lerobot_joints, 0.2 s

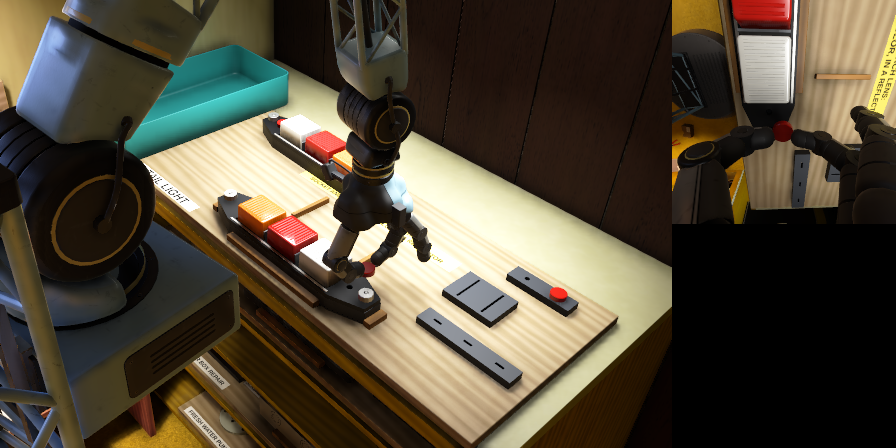R joints 3 35 -3 136 14 7 -11, 503 -52 91, 4 -1 -100, 99 -16 4, 19, tips 0 -24 158, 30 95 176, 0 19 160, -30 95 176. Torso joints 638. Base. Camera -221 -559 827, 63 50 -60, 64 -76 4
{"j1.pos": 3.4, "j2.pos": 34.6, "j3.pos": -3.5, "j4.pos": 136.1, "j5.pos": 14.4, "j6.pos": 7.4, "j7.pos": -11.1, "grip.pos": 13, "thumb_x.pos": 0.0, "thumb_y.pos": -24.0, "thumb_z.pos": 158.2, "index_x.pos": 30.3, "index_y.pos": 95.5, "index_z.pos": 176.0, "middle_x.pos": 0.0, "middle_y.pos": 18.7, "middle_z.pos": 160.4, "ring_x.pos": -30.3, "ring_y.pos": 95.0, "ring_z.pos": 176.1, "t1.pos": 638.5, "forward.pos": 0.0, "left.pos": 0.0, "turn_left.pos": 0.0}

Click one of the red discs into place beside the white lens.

{"j1.pos": 2.9, "j2.pos": 34.2, "j3.pos": -2.5, "j4.pos": 138.2, "j5.pos": 14.4, "j6.pos": 6.0, "j7.pos": -11.2, "grip.pos": 3, "thumb_x.pos": 0.0, "thumb_y.pos": -15.9, "thumb_z.pos": 154.1, "index_x.pos": 30.3, "index_y.pos": 95.2, "index_z.pos": 176.2, "middle_x.pos": 0.0, "middle_y.pos": 6.4, "middle_z.pos": 154.2, "ring_x.pos": -30.3, "ring_y.pos": 95.7, "ring_z.pos": 175.9, "t1.pos": 638.4, "forward.pos": 0.0, "left.pos": 0.0, "turn_left.pos": 0.0}
